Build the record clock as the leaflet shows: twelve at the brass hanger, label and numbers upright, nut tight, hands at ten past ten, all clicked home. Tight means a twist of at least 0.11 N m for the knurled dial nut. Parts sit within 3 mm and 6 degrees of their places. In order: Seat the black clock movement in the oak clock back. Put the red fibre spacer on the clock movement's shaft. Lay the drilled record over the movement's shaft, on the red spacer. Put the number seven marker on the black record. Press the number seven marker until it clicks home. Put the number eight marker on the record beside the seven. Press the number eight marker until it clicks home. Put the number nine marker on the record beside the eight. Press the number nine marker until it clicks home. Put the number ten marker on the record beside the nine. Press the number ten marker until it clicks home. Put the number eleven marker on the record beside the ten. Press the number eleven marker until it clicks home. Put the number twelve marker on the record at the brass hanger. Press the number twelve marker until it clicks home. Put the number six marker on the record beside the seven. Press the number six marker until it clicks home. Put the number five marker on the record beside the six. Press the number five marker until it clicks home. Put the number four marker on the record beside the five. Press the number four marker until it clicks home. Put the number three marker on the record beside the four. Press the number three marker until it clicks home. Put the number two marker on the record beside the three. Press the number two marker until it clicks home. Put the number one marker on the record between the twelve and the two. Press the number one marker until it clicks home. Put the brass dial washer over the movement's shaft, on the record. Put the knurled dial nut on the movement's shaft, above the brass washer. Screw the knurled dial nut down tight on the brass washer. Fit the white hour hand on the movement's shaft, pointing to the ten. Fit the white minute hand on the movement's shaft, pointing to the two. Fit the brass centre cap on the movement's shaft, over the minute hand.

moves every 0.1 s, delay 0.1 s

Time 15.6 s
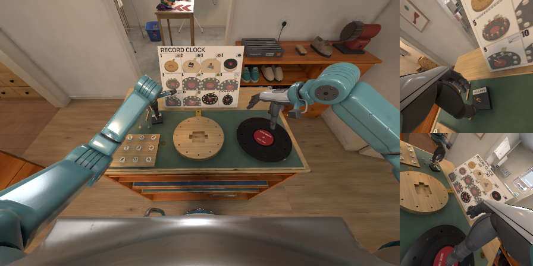C555 R557594336500600500449500586096t515488623i521606624m504606625e619568267 L444617363500600499565500424042t515482624i524425625m506424625e422588285 E500555

L500513501
L500520501i500505500m500504500
L500523500t500496500i500505500m500504500
L500520500i500505500m500504500e499503496
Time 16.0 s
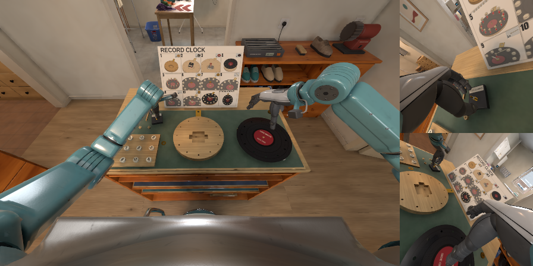C555 R557594336500600500449500586096t515488623i521606624m504606625e619568267 L444623364500600499565500424032t515477624i524430625m506429625e423590284 E500555

L499514501t500497500i500505500m500504500
L499507501t500496500i500505500m500504500
Li500505500m500504500
Lt500496500i500505500m500504500
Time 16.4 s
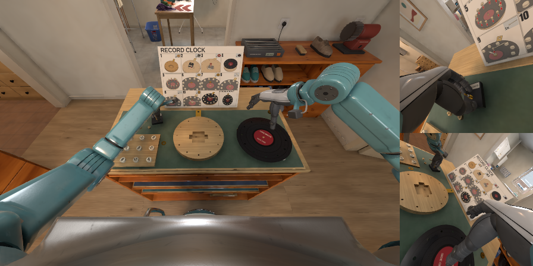C555 R557594336500600500449500586096t515488623i521606624m504606625e619568267 L444628364500600500565500424023t516473624i524436626m506434625e423590283 E500555

Lt500496500i500506500m500504500
Lt500496500i500506500m500504500
Lt499496500i500506500m500504500
Lt499496500i500506499m500504500
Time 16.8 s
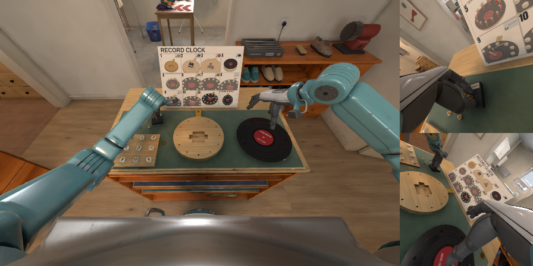C555 R557594336500600500449500586096t515488623i521606624m504606625e619568267 L444628364500600500565500424012t516468624i524443626m506439625e423591283 E500555

Lt500496500i500506499m500504500
Lt500496500m500504500
Lt500495500m500505500
Lt500495500m500505500
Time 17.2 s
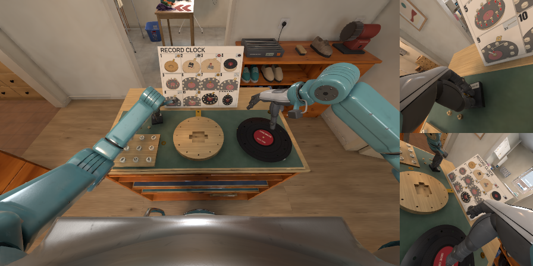C555 R557594336500600500449500586096t515488623i521606624m504606625e619568268 L444628364500600500565500424003t515464625i524448625m506444625e423591283 E500555

Lt500494500m500502500
hold
L500497500t501495498i499502499m500503498
L500493500t501494497i499503499
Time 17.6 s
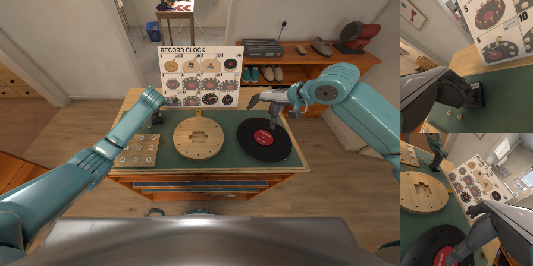C555 R557594336500600500449500586096t515488623i521606624m504606625e619568268 L444628364500600499565500424000t515461625i524448625m506446626e423591283 E500555

L501484499500503500500m500504499
L504479498500507500500i499504499m500504499
L509481496500516500500t500495499
L513486494500525500500
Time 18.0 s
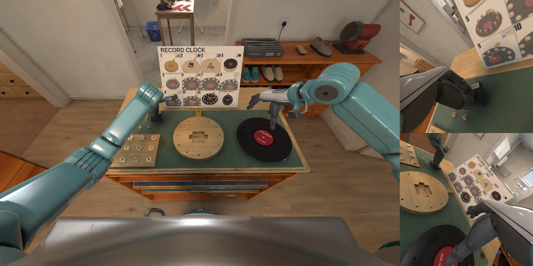C555 R557594336500600500449500586096t515488623i521606624m504606625e619568267 L446621363500600499559500419000t515460624i524449625m506448625e422590283 E500555

L516491492500530500500
L517494492500531499500
L518496492500531499500e481496494
L517497492500531499500
